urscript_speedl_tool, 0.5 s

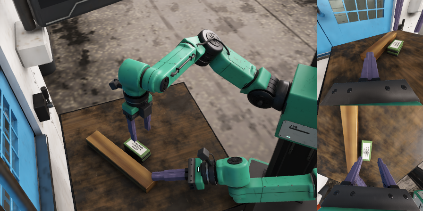R -84 749 617, 0 100 -1, 68 1 73, 47. L -38 806 495, -97 23 9, 9 0 100, 0. Camera 847, -3 72 70, 100 4 0

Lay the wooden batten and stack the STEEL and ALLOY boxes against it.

speedl(in_tool([-0.009, 0.017, -0.026, 0.00, 0.00, 0.00]), a=5) # right
rq_move(105) # right
speedl(in_tool([0.000, 0.000, 0.000, 0.00, 0.00, 0.00]), a=5) # left
rq_move(254) # left
